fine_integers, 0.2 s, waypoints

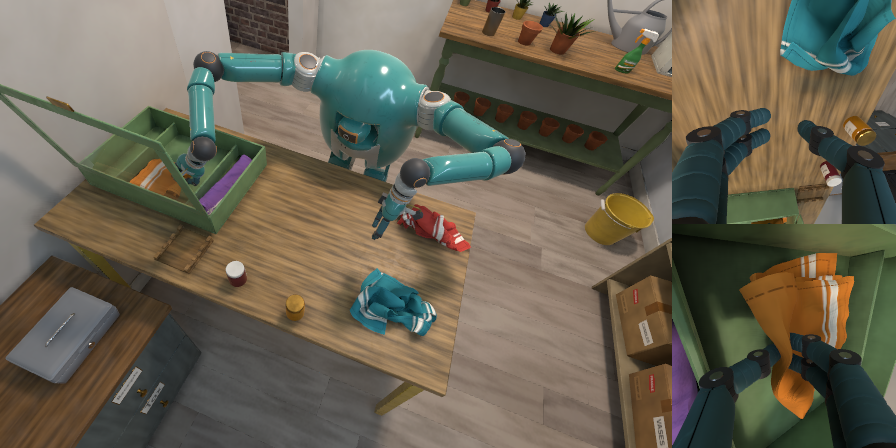R 525 -500 80, 1 -57 -82, 0 -82 57, 0, tips 0 -10 145, 12 7 147, -12 6 146. L 529 201 195, 15 -17 -97, 99 2 14, 26, tips 0 22 145, 12 -21 147, -12 -21 147. Base. Camera 1133 219 1021, -57 -14 -81, -36 93 9
52511,-50016,7957,25344,8,73,16,0,-1042,14490,1151,728,14697,-1152,640,14641,52864,20051,19537,20514,20700,-299,2634,0,2229,14536,1152,-2105,14666,-1151,-2126,14682,0,0,0

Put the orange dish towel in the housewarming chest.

52539,-49737,7949,25379,22,32,0,0,933,13496,1151,-988,13870,-1152,-982,13814,52862,20054,19534,20514,20701,-299,2676,0,2285,14560,1152,-2070,14656,-1151,-2162,14658,-1,10,-1
